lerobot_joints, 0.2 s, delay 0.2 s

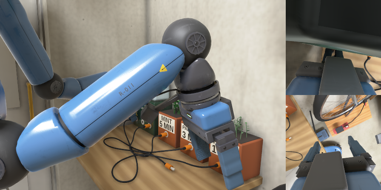R joints 1 11 114 0 -108 -1, 535 -222 183, 30 0 -95, 0 -100 0, 94. L joints 35 18 78 1 -72 -20, 537 535 48, 34 22 -91, 29 -95 -12, 14. Torso joints 805. Base. Camera 307 -591 396, 24 95 -20, 97 -24 0
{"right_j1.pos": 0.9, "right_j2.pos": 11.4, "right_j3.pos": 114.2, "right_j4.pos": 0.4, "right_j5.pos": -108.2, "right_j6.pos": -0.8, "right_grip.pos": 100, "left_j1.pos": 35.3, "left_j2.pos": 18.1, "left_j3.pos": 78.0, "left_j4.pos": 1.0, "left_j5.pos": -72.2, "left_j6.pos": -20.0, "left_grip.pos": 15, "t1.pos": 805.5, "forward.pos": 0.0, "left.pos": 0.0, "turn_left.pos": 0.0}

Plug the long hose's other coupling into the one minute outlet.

{"right_j1.pos": 0.9, "right_j2.pos": 11.4, "right_j3.pos": 114.2, "right_j4.pos": 0.4, "right_j5.pos": -108.2, "right_j6.pos": -0.8, "right_grip.pos": 100, "left_j1.pos": 35.3, "left_j2.pos": 18.0, "left_j3.pos": 78.2, "left_j4.pos": 1.0, "left_j5.pos": -72.2, "left_j6.pos": -20.1, "left_grip.pos": 31, "t1.pos": 805.5, "forward.pos": 0.0, "left.pos": 0.0, "turn_left.pos": 0.0}
